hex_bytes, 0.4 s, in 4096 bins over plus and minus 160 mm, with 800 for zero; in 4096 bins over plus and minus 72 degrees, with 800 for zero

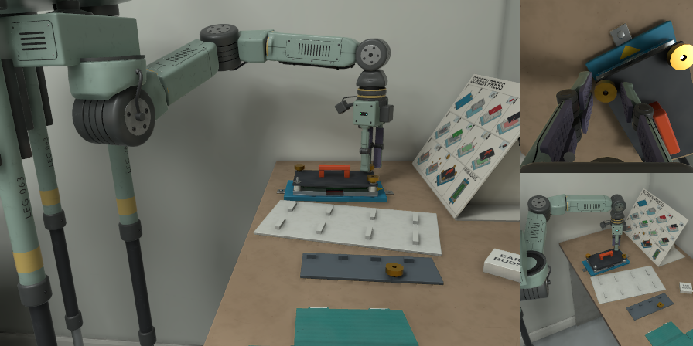R 248 275 962, 0 100 0, -58 0 -82, 32. Base. Camera 339, -1 29 96, 100 4 0

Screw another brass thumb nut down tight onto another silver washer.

8017FA7FC801801821D8C800800800
